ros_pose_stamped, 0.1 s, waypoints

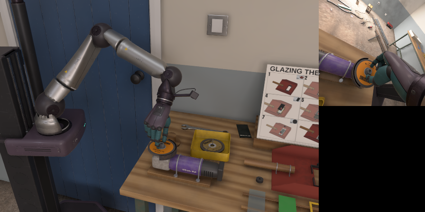R 519 -154 121, 1 1 -100, -42 -91 -1, 16, tips 15 25 124, 15 69 126, 7 43 74, -10 40 66, -21 39 60. Base. Camera 577 -1032 735, -6 88 -47, 100 6 -2
pose: {position: {x: 0.5186, y: -0.1543, z: 0.1208}, orientation: {x: -0.976, y: 0.217, z: -0.003, w: 0.006}}
gripper: {position: 0.0158}
thumb: {thumb_x: 0.0153, thumb_y: 0.0253, thumb_z: 0.1242}
index: {index_x: 0.0151, index_y: 0.0688, index_z: 0.1258}
middle: {middle_x: 0.0065, middle_y: 0.0434, middle_z: 0.0744}
ring: {ring_x: -0.0096, ring_y: 0.0400, ring_z: 0.0659}
little: {little_x: -0.0210, little_y: 0.0389, little_z: 0.0597}
base: {forward: 0.0000, left: 0.0000, turn_left: 0.000}

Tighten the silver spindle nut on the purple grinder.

pose: {position: {x: 0.5183, y: -0.1543, z: 0.1203}, orientation: {x: -1.000, y: -0.012, z: -0.002, w: 0.002}}
gripper: {position: 0.0153}
thumb: {thumb_x: 0.0152, thumb_y: 0.0254, thumb_z: 0.1242}
index: {index_x: 0.0150, index_y: 0.0688, index_z: 0.1258}
middle: {middle_x: 0.0066, middle_y: 0.0436, middle_z: 0.0736}
ring: {ring_x: -0.0097, ring_y: 0.0400, ring_z: 0.0657}
little: {little_x: -0.0218, little_y: 0.0399, little_z: 0.0586}
base: {forward: 0.0000, left: -0.0004, turn_left: 0.000}
